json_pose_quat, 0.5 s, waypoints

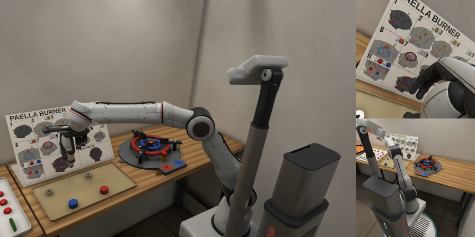R 528 539 119, 1 1 -100, 100 -9 1, 41, tips 22 35 177, 34 98 178, 9 98 178, -14 58 93, -31 56 85. Base. Camera -480 796 760, 72 -57 -39, -58 -81 12
{"arm": {"position": [0.528, 0.539, 0.119], "rotation": [0.002, 0.740, 0.673, 0.008], "gripper": 0.041, "thumb": [0.022, 0.035, 0.177], "index": [0.034, 0.098, 0.178], "middle": [0.009, 0.098, 0.178], "ring": [-0.014, 0.058, 0.093], "little": [-0.031, 0.056, 0.085]}, "base": [0.000, 0.000, 0.000]}

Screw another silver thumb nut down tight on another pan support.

{"arm": {"position": [0.488, 0.623, 0.103], "rotation": [0.001, 0.627, 0.779, 0.001], "gripper": 0.042, "little": [-0.030, 0.056, 0.084]}}
